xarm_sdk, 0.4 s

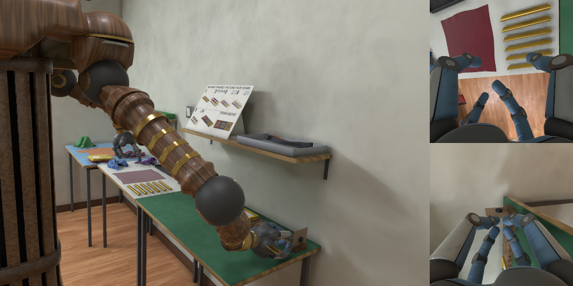R 719 -437 61, 96 -13 -26, -9 72 -69, 17, tips 0 -19 179, 18 0 179, 0 19 179, -19 0 179. L 542 627 196, 30 17 -94, 49 -87 0, 123, tips 0 83 179, 70 0 179, 0 -60 179, 13 0 156. Base. Camera -210 -1042 627, 65 74 -17, 76 -65 5
right.set_servo_cartesian([718.8, -437.0, 61.5, -110.8, 42.6, -112.0])
right.set_gripper_position(76)
right.move_thumb(0.0, -18.5, 178.6)
right.move_index(18.3, -0.5, 178.8)
right.move_middle(-0.2, 18.5, 179.0)
right.move_ring(-18.8, 0.0, 178.9)
left.set_servo_cartesian([542.4, 627.5, 196.1, -179.9, -20.1, 29.4])
left.set_gripper_position(535)
left.move_thumb(0.0, 82.6, 179.1)
left.move_index(69.7, 0.2, 178.7)
left.move_middle(-0.2, -59.9, 179.2)
left.move_ring(13.0, 0.0, 156.2)
base.move(0.0, 0.0, 0.0)

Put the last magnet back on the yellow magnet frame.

right.set_servo_cartesian([737.8, -444.8, 58.0, -110.8, 43.2, -112.3])
right.set_gripper_position(75)
right.move_thumb(0.0, -18.1, 178.6)
right.move_index(17.9, -0.4, 178.8)
right.move_middle(-0.2, 18.4, 179.0)
right.move_ring(-18.7, 0.0, 178.9)
left.set_servo_cartesian([542.9, 627.6, 195.8, -180.0, -20.1, 29.4])
left.move_thumb(0.0, 82.6, 179.2)
left.move_index(69.8, 0.2, 178.6)
left.move_middle(-0.2, -59.7, 179.2)
left.move_ring(13.2, 0.0, 155.9)
base.move(0.1, 0.1, 0.0)
